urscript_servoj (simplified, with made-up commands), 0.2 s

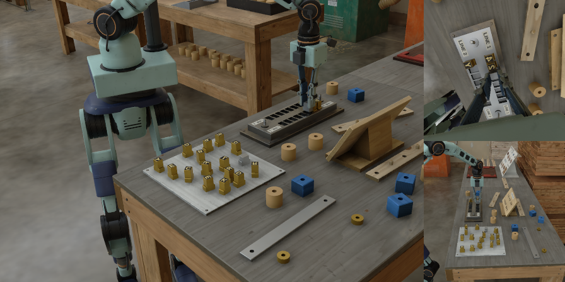R joints -47 51 16 75 -15 56 -45, 364 505 70, 0 0 -100, 93 36 0, 19. Torso joints 399. Base. Camera 1637 -174 704, -85 24 -47, 31 95 -7
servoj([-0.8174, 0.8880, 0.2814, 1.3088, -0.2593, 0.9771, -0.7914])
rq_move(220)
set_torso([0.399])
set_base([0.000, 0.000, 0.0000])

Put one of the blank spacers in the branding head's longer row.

servoj([-0.8180, 0.8943, 0.2802, 1.3094, -0.2607, 0.9704, -0.7905])
rq_move(230)
set_base([0.000, 0.000, -0.0001])
